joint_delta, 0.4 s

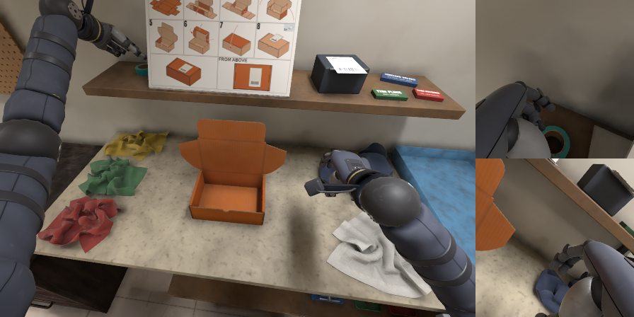R joints 29 36 -33 137 11 -94 47, 498 -171 1054, 34 1 -94, 94 0 34, 62, tips 15 8 124, 24 85 125, 7 85 125, -10 41 66, -21 39 59. L joints 81 36 -28 45 49 -66 47, 788 425 1241, 46 -52 -72, -76 -65 0, 49, tips 15 -3 124, 15 -90 125, 6 -44 74, -10 -41 66, -21 -39 60. Torso joints 750. Base. Head 8 45. Camera 130 11 1464, 70 10 -71, 14 -99 0

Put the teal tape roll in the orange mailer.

R499501501501501501500501t500500500i500500500m500500500r500500500l500500500 L451501512498506543485499t500499500i500499500m500500500r500500500l501500499 B500500500 E500499
